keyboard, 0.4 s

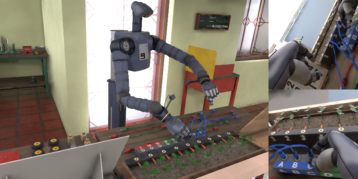R 306 555 960, 72 67 17, 28 -6 -96, 0, tips 14 36 123, 16 58 126, 7 45 63, -10 43 56, -22 41 51. L 468 453 1151, 28 82 -50, 23 44 86, 15, tips 15 -26 124, 15 -68 125, 7 -44 74, -10 -40 66, -22 -39 60. Base. Camera 611, 1 32 95, 100 -4 0

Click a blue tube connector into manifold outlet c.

R> a1 f7 k2 l1 x1
